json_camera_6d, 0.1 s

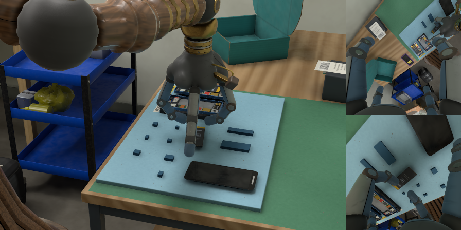R 52 18 1185, -1 87 49, -99 -7 11, 38, tips 0 -29 163, 146 0 158, 0 29 163, -146 0 158. L 229 -453 1237, -1 88 47, -22 46 -86, 195, tips 0 110 179, 110 0 179, 0 -110 179, -110 0 179. Camera 629, 1 -88 -47
{"right": {"position": [0.052, 0.018, 1.185], "rotation": [-0.129, 0.486, -0.864, -0.992, -0.068, 0.110], "gripper": 0.038, "thumb": [0.000, -0.029, 0.163], "index": [0.146, 0.000, 0.158], "middle": [0.000, 0.029, 0.163], "ring": [-0.146, 0.000, 0.158]}, "left": {"position": [0.229, -0.453, 1.237], "rotation": [0.976, 0.113, -0.184, -0.215, 0.459, -0.862], "gripper": 0.195, "thumb": [0.000, 0.110, 0.179], "index": [0.110, 0.000, 0.179], "middle": [0.000, -0.110, 0.179], "ring": [-0.110, 0.000, 0.179]}}

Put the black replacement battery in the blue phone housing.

{"right": {"position": [0.053, 0.031, 1.192], "rotation": [-0.132, 0.485, -0.864, -0.991, -0.070, 0.113], "gripper": 0.038, "thumb": [0.000, -0.029, 0.163], "index": [0.146, 0.000, 0.158], "middle": [0.000, 0.029, 0.163], "ring": [-0.147, 0.000, 0.158]}, "left": {"position": [0.229, -0.453, 1.237], "rotation": [0.976, 0.114, -0.184, -0.216, 0.459, -0.862], "gripper": 0.195, "thumb": [0.000, 0.110, 0.179], "index": [0.110, 0.000, 0.179], "middle": [0.000, -0.110, 0.179], "ring": [-0.110, 0.000, 0.179]}}
